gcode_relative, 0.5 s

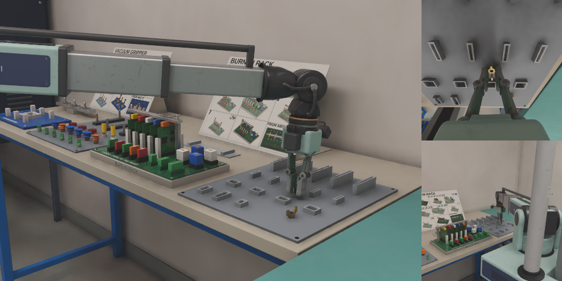R 684 -480 24, -9 0 -100, 7 -100 -1, 13. Base. Camera -149 -1077 390, 67 70 -25, 73 -69 0

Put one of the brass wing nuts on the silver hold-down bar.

G91 G1 X-6.9 Y100.2 Z41.9 A0.1 B-1.1 C22.9 S0.3
